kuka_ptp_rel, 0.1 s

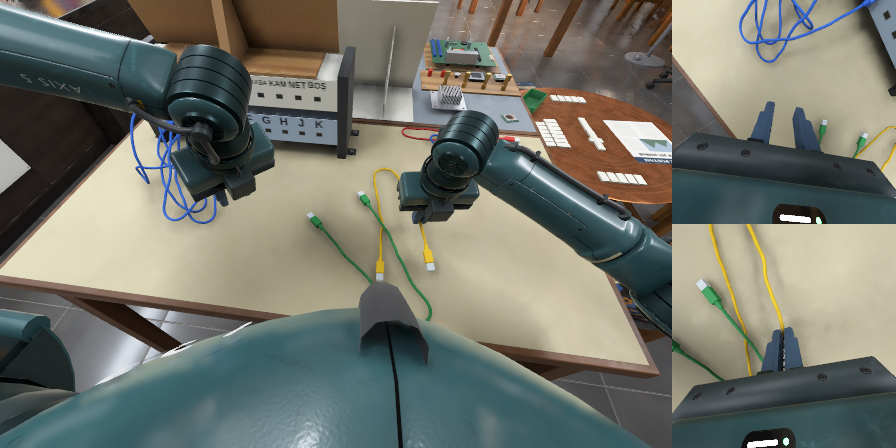R joints 55 29 -61 108 50 -100 55, 466 -97 43, 26 2 -97, 16 -99 2, 4. L joints 116 45 -116 130 -99 87 -52, 392 211 138, 29 28 -92, 70 -71 1, 27. Torso joints 341. Base. Head 8 52. Camera 104 11 461, 61 9 -79, 14 -99 0

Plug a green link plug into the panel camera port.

R: PTP_REL {A1 -0.72, A2 0.86, A3 -0.33, A4 -0.05, A5 -0.25, A6 1.60, A7 -1.99}
R: GRIP(0.5)
